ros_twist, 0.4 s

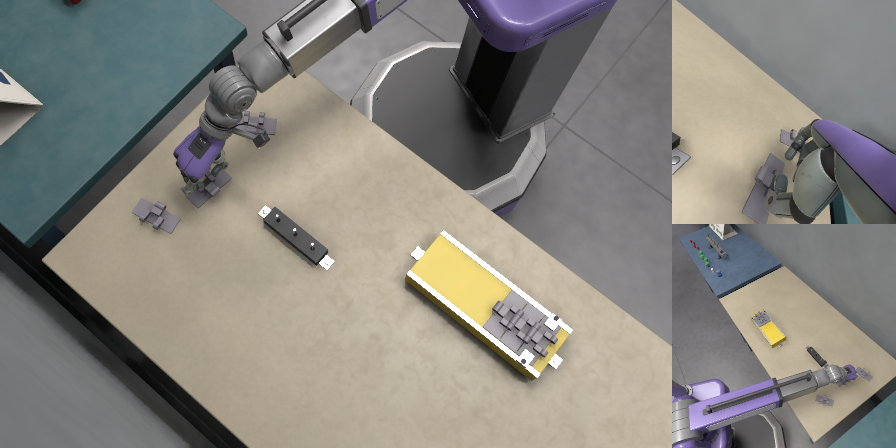R 754 136 52, 1 0 -100, 96 29 1, 8, tips 17 28 103, 18 66 104, 6 36 86, -9 31 77, -18 32 70. Base. Camera 801 751 1426, -16 -29 -95, -88 47 1

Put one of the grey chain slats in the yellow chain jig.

twist: {linear: {x: 0.000, y: 0.002, z: -0.013}, angular: {x: -0.01, y: 0.00, z: 0.02}}
gripper: {position: 0.011}
thumb: {thumb_x: 0.000, thumb_y: -0.019, thumb_z: 0.007}
index: {index_x: -0.006, index_y: 0.021, index_z: 0.011}
middle: {middle_x: 0.000, middle_y: 0.002, middle_z: 0.009}
ring: {ring_x: -0.001, ring_y: 0.001, ring_z: 0.007}
little: {little_x: -0.002, little_y: 0.001, little_z: 0.007}
cmd_vel: {linear: {x: 0.000, y: 0.000}, angular: {z: 0.000}}
